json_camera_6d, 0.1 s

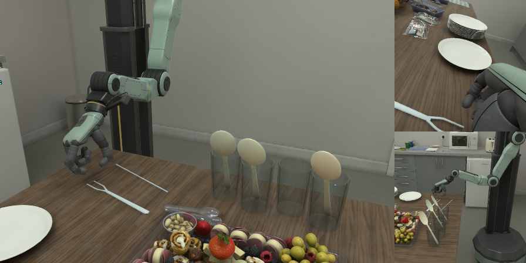R -288 110 951, 23 96 15, -65 27 -71, 24, tips 22 26 129, 22 87 130, 8 52 89, -13 49 80. Camera 490, 1 -93 -36
{"arm": {"position": [-0.288, 0.110, 0.951], "rotation": [0.726, -0.063, -0.685, -0.650, 0.266, -0.712], "gripper": 0.024, "thumb": [0.022, 0.026, 0.129], "index": [0.022, 0.087, 0.130], "middle": [0.008, 0.052, 0.089], "ring": [-0.013, 0.049, 0.080]}}

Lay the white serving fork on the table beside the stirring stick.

{"arm": {"position": [-0.285, 0.069, 0.947], "rotation": [0.726, -0.062, -0.685, -0.648, 0.269, -0.712], "gripper": 0.025, "thumb": [0.022, 0.026, 0.129], "index": [0.022, 0.087, 0.131], "middle": [0.008, 0.053, 0.089], "ring": [-0.013, 0.049, 0.080]}}
